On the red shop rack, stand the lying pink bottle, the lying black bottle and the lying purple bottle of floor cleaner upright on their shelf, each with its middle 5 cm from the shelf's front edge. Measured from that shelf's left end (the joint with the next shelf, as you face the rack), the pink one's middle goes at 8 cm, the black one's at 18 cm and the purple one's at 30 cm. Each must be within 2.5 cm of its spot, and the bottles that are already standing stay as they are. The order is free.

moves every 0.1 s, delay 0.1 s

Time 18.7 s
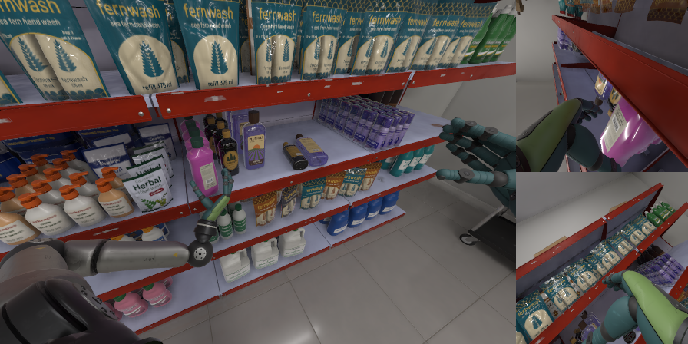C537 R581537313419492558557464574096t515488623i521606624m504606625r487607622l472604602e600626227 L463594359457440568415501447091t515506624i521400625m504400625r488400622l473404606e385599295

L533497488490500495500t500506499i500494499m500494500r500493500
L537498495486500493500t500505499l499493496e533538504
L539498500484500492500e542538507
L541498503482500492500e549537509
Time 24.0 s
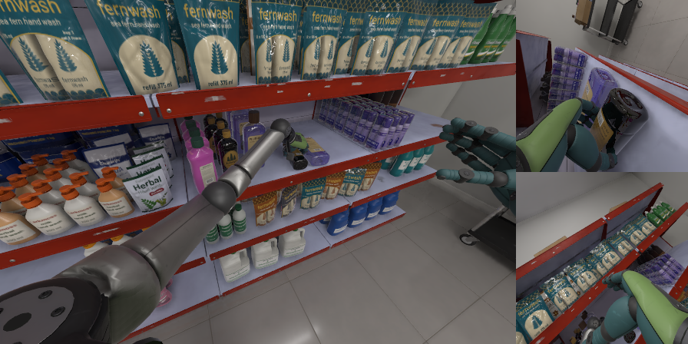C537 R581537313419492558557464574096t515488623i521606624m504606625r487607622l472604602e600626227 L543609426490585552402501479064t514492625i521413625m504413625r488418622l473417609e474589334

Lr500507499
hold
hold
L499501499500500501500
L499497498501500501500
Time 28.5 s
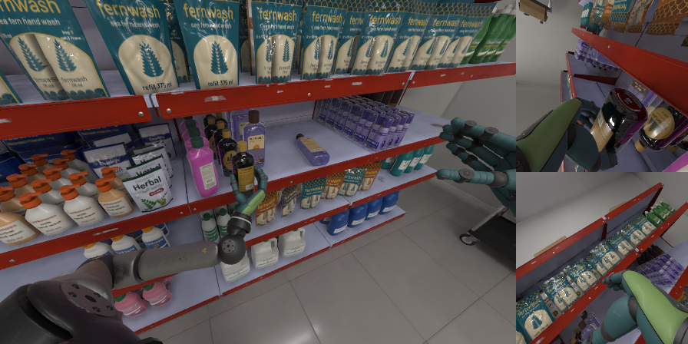C537 R581537313419492558557464574096t515488623i521606624m504606625r487607622l472604602e600626227 L488590363465450579410495457063t514492625i522414625m504413625r488420621l473419609e402616297

L486503527
L487503529
L489503527
L490502524
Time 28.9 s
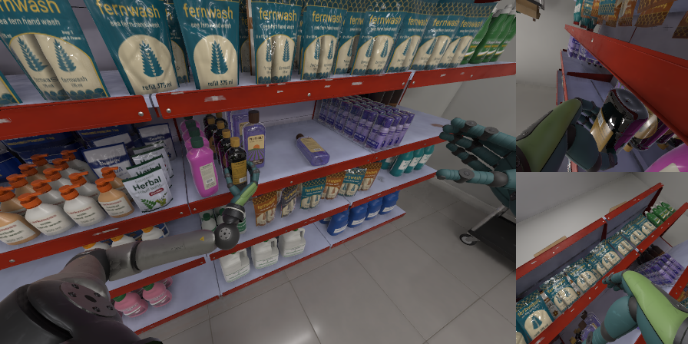C537 R581537313419492558557464574096t515488623i521606624m504606625r487607622l472604602e600626227 L483592375464449578411495455063t515492625i522414625m504414625r488420621l473419609e399612299

L493501518
L495500511
L498499505
hold
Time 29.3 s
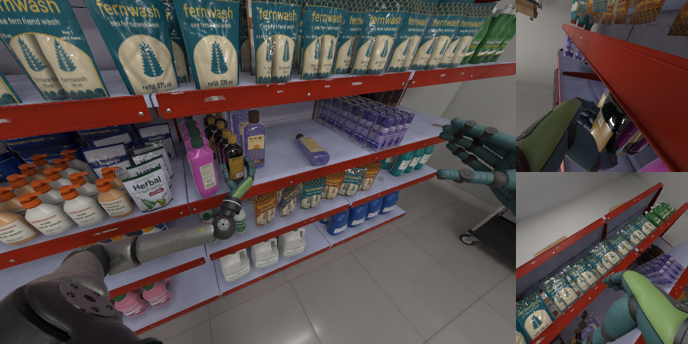C537 R581537313419492558557464574096t515488623i521606624m504606625r487607622l472604602e600626227 L480593380464449578411495455063t515492625i522414625m504414625r488420621l473419609e398611300

L500499500
hold
hold
L499501500
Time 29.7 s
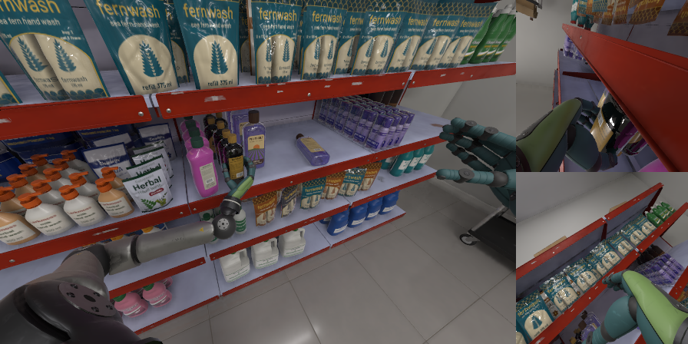C537 R581537313419492558557464574096t515488623i521606624m504606625r487607622l472604602e600626227 L480593380464450578411495455063t515492625i522414625m504414625r488420621l473419609e398611300

L499503501
L499505501501500501500
L499505501
L499504501t502454488r500505500
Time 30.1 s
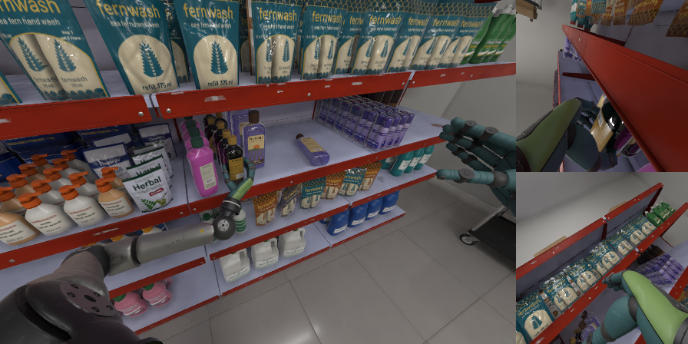C537 R581537313419492558557464574096t515488623i521606624m504606625r487607622l472604602e600626227 L480595381464449578411495455063t515492625i522414625m504414625r488420621l473419609e398611300

L500503500
L500504500
L500506500
L500498501
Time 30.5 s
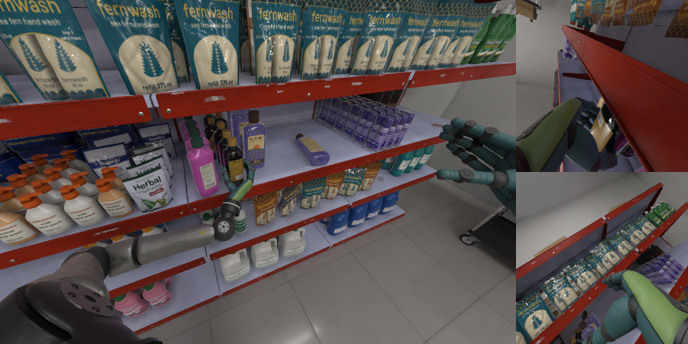C537 R581537313419492558557464574096t515488623i521606624m504606625r487607622l472604602e600626227 L480596381464448577411496455064t514493625i521414625m504414625r487420622l473419609e398612299

hold
hold
L500499499
hold
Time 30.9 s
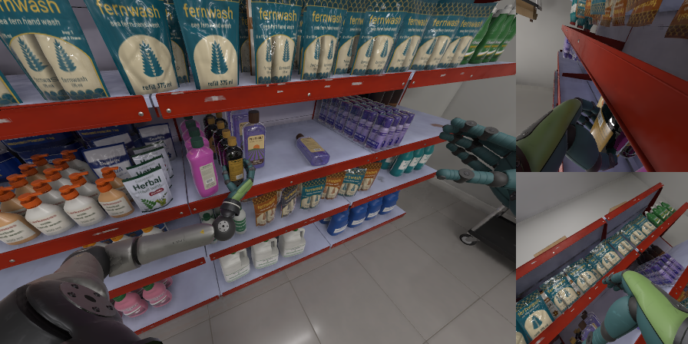C537 R581537313419492558557464574096t515488623i521606624m504606625r487607622l472604602e600626227 L480596381464449578411495455064t515493625i522414625m504414625r488420622l473419609e398611299

hold
L500500500t501475497i499514499m500508499r500502500
Lt499500500i500501500m500501500r500501500
Lt500501500i500499500m500499500r500499500l500499500
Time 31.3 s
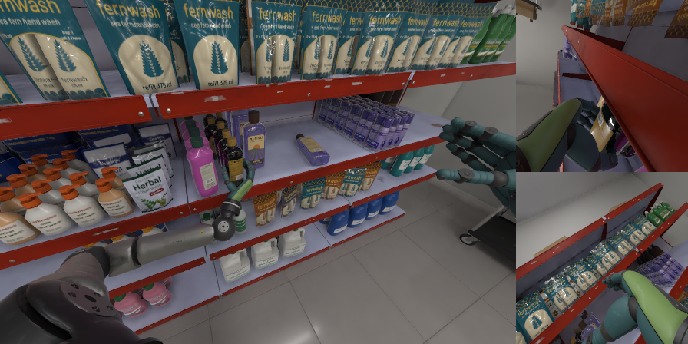C537 R581537313419492558557464574096t515488623i521606624m504606625r487607622l472604602e600626227 L480596381464449578411495455066t515495624i521414625m504413625r488420622l473419609e398611299

Lt499500500i500498500m500498500r500498500l500498500
Lt499499500i500498500m500498500r500497500l500497500
Lt499500500i500498500m500497500r500496500l500497500
Lt500507499i500492500m500492500r500489500l501493499
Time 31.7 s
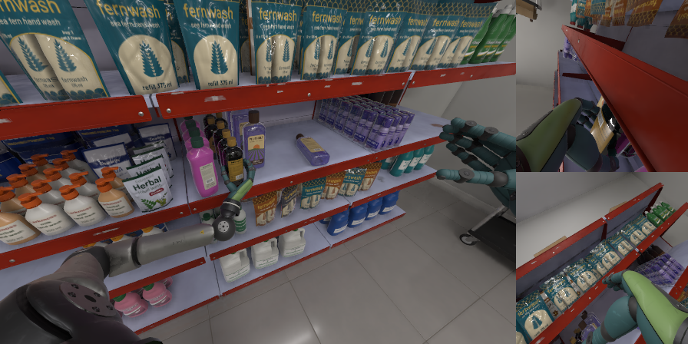C537 R581537313419492558557464574096t515488623i521606624m504606625r487607622l472604602e600626227 L480596381464449578411495455072t515498624i521411625m504410625r488417622l472415609e398611299

Lt500511499i500487500m500487500r500485500l500489497
Lt500511499i500492500m500490500r500487500l500490497
Lt500504500m500497500
Lt500498501i499502500m500502500l500497499
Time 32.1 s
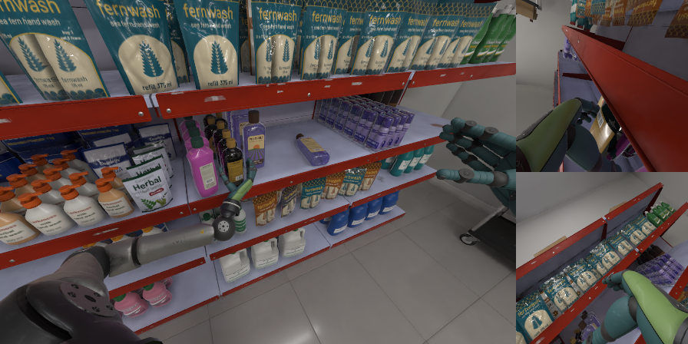C537 R581537313419492558557464574096t515488623i521606624m504606625r487607622l472604602e600626227 L480596381464449578411495455095t515509623i522400626m504399625r487401622l472403606e398611299

Lt500496501l500497499
Li500501500
hold
L500500499
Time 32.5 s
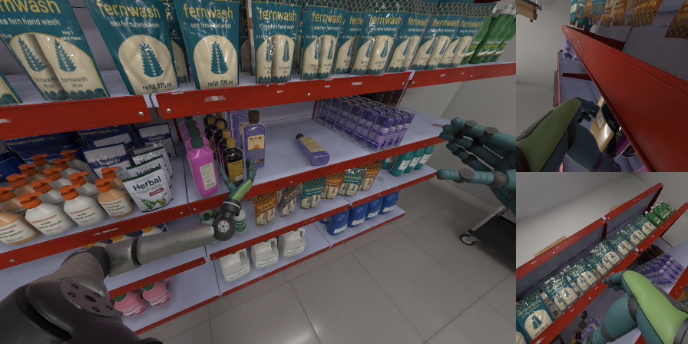C537 R581537313419492558557464574096t515488623i521606624m504606625r487607622l472604602e600626227 L480596381464449578411495455089t515505624i521402626m504401625r487401622l473402606e398611299

L500499498
L501499496
L503499492
L507498486
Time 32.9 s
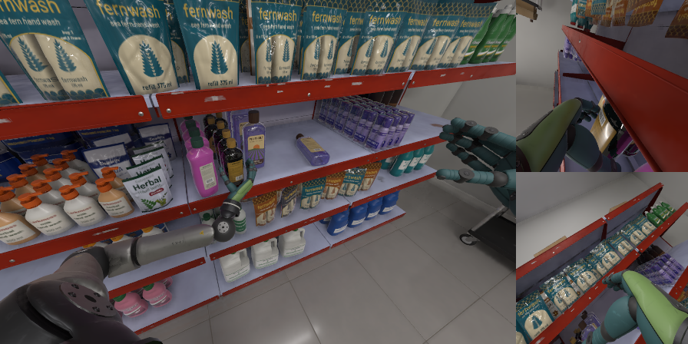C537 R581537313419492558557464574096t515488623i521606624m504606625r487607622l472604602e600626227 L481595379464449578411495455089t515505624i521402626m504401625r487401622l473402606e398612299

L510497479
L515497474499500499500
L520498473497500498500
L527499479493501497500t500505499i500494499m500494500r500494499l499495497
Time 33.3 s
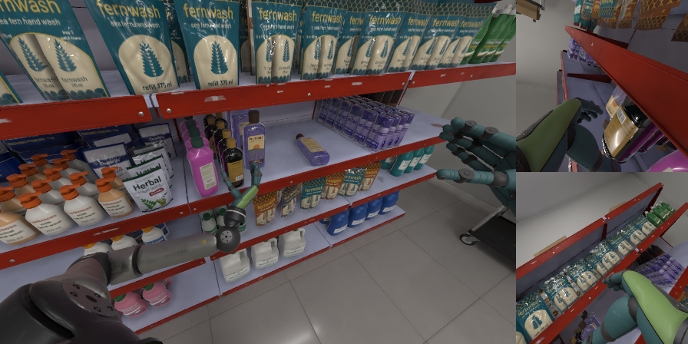C537 R581537313419492558557464574096t515488623i521606624m504606625r487607622l472604602e600626227 L487594368463451579410495456089t515505624i521402626m504401625r487401622l473402606e402617296

L533499489489502496500t500507499i500492499m500493500r500492499l499494497e532520505
L540499497486502495500e542520510
L544499503483502493500e551520512
L546500505481503492500e556516513
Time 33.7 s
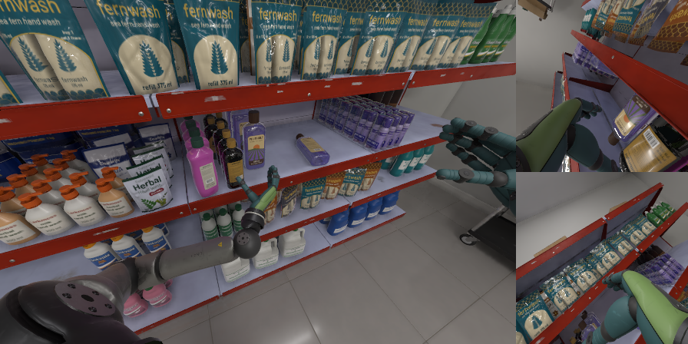C537 R581537313419492558557464574096t515488623i521606624m504606625r487607622l472604602e600626227 L504595366462472588409494459096t515512623i521396625m504394626r487393621l472396603e421627300

L546500506481503493500
L546500508481503493500
L546500510481503493500
L544500513482503492500
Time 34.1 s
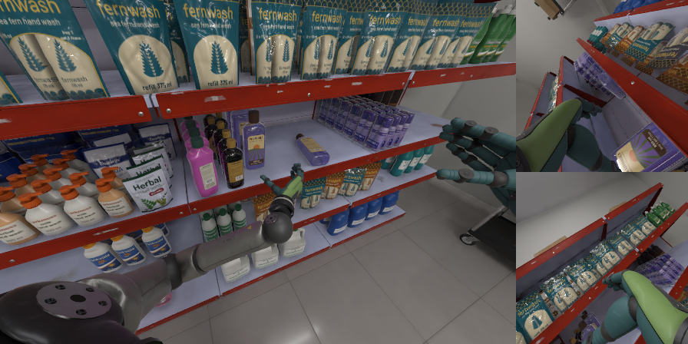C537 R581537313419492558557464574096t515488623i521606624m504606625r487607622l472604602e600626227 L525596370465502594407493465096t515512623i521396625m504394626r487393621l471396602e446629305

L542500519482503492500
L540501525483503493500e541483517
L540500530483503493500e531472528
L539501533483503493500e523462535
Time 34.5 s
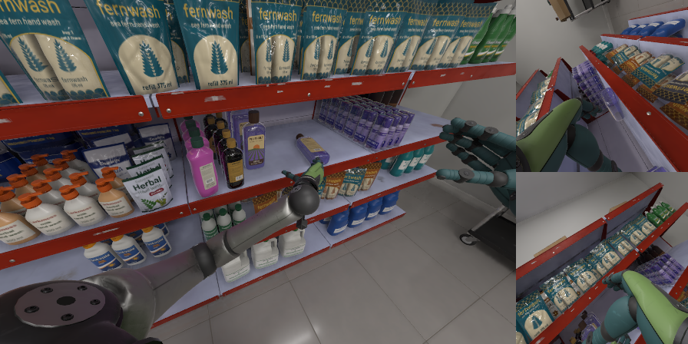C537 R581537313419492558557464574096t515488623i521606624m504606625r487607622l472604602e600626227 L544597380470530590405494470096t515512623i521396625m504394626r487393621l471396602e465622313

L538501534483503493500e518456536
L537501535484503493500e518454532
L536501536484503493500e525460520
L535501535484502493500
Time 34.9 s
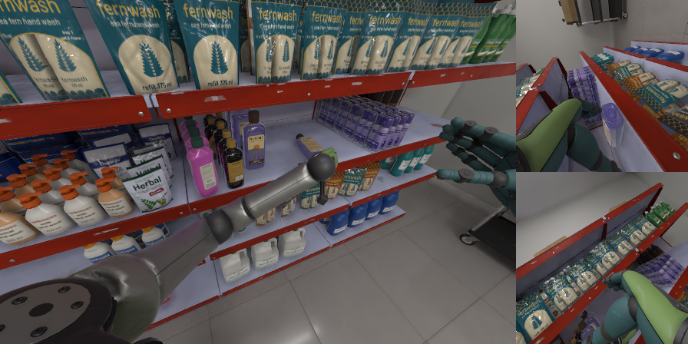C537 R581537313419492558557464574096t515488623i521606624m504606625r487607622l472604602e600626227 L561598394477555581403497475096t515512623i521396625m504394626r487393621l471396602e475603326

L533501532485502493500
L526501526488502494500
L517501517493502496500
L509501510496501498500
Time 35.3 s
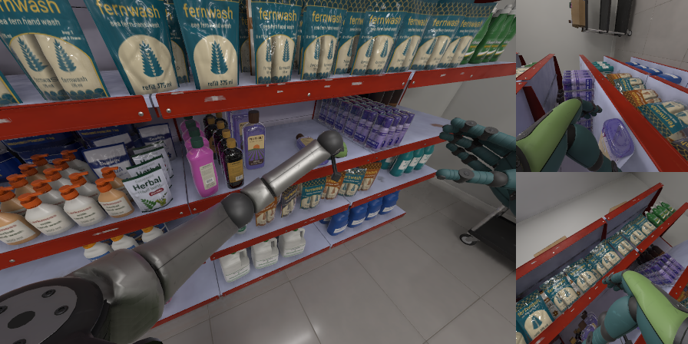C537 R581537313419492558557464574096t515488623i521606624m504606625r487607622l472604602e600626227 L574599405485570569402500478096t515512623i521396625m504394626r487393621l471396602e488591327

L502501505
hold
L499500501
hold
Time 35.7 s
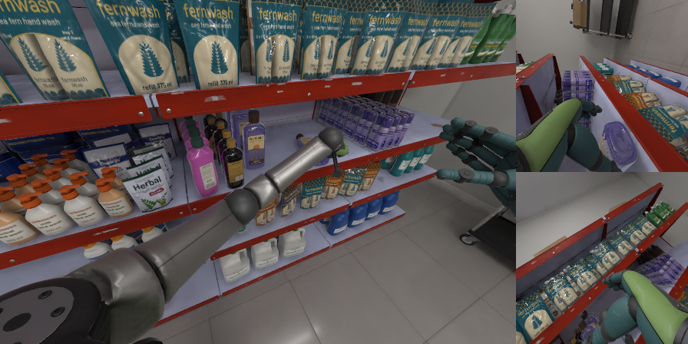C537 R581537313419492558557464574096t515488623i521606624m504606625r487607622l472604602e600626227 L574599405485571569402500478096t515512623i521396625m504394626r487393621l471396602e489590327

L499502503
L498504507
L497508512
L496513518
L495515522
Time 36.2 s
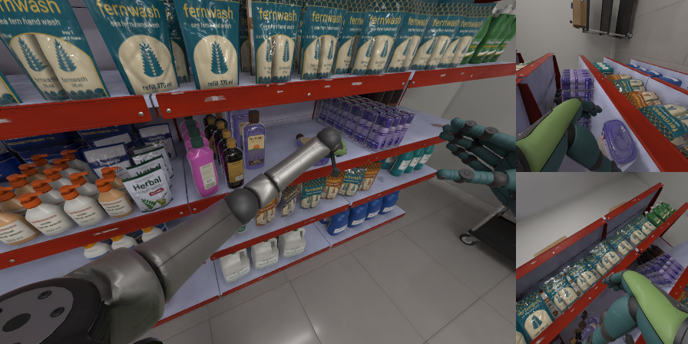C537 R581537313419492558557464574096t515488623i521606624m504606625r487607622l472604602e600626227 L573602409485571569402500478096t515512623i521396625m504394626r487393621l471396602e490588328

L495514523
L496513521
L496512519
L496509515t500490502i500505501m500505500r500507500l501504502
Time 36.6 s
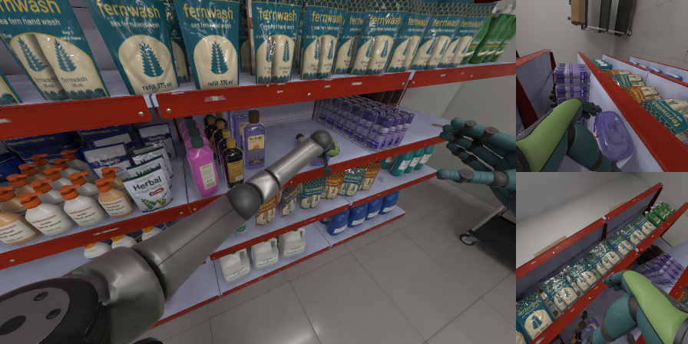C537 R581537313419492558557464574096t515488623i521606624m504606625r487607622l472604602e600626227 L571608419485571569402500478096t515512623i521396625m504394626r487393621l471396602e492584328

L497506511t500495502m500511500r500512500l501508504
L498505507i499500500m500511500r500513500l501508504
Li500498500m500511500r500513500l500506503
Lm500505500r500506500l500502501
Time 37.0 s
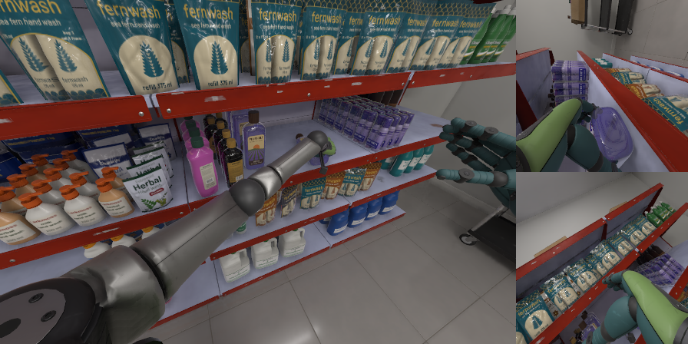C537 R581537313419492558557464574096t515488623i521606624m504606625r487607622l472604602e600626227 L571609423485571569402500478096t515513623i521398625m504405625r488406621l473404606e494581328

Lt501494502m500500499r500498500
L499504501t502477504i500509503m500505500
Lt503459503i499519504m500512500
Lt504446498i499528504m500518499
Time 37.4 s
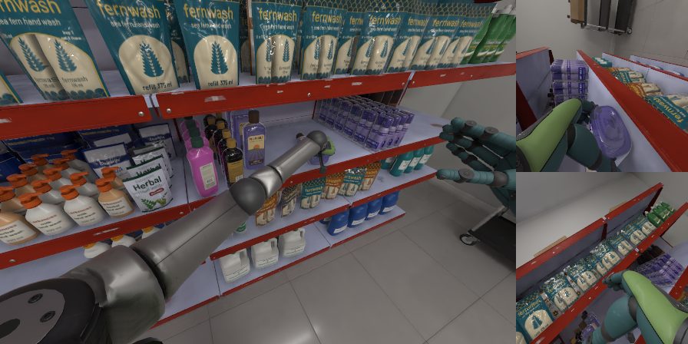C537 R581537313419492558557464574096t515488623i521606624m504606625r487607622l472604602e600626227 L570610423485571569402500478091t513507624i521397625m504404625r487407621l472405607e494581328

Lt504452498i500528504m501519499r500502501
Lm501519498
Lt505456497i500525503r500503500
L499504499500500500500r500503500
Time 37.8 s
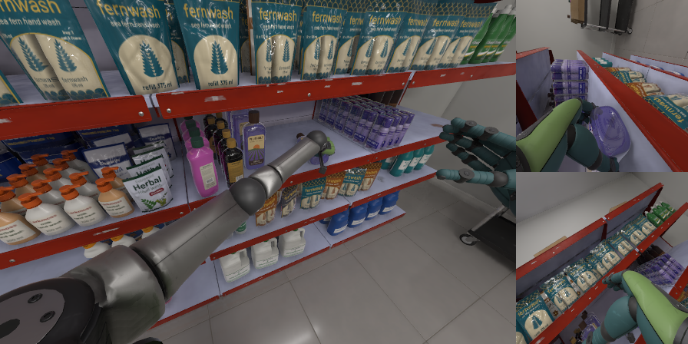C537 R581537313419492558557464574096t515488623i521606624m504606625r487607622l472604602e600626227 L570610423485571569402500478083t513501625i521401626m504406625r488408622l472405607e494581328

Lt505455497r500501500
Lm500519498r500498500
hold
L498502498
